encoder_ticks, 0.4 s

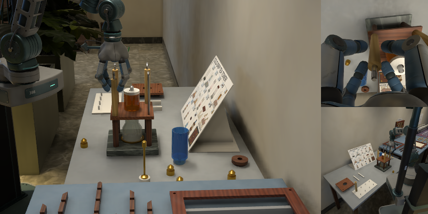R joints 27 -39 14 103 0 63 -62, 568 6 983, 0 0 -100, 26 96 0, 41, tips 0 -30 157, 29 0 157, 0 30 157, -30 0 157. Torso joints 583. Base. Camera 1479 -1173 1459, -49 80 -35, 85 52 0
2352,1602,2203,3221,2047,2769,1342,41,0,-30,157,29,0,157,0,30,157,-30,0,157,583,0,0,2048

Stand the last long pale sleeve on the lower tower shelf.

2341,1616,2169,3169,2046,2853,1339,55,0,-37,157,37,0,157,0,38,157,-38,0,157,583,0,0,2048
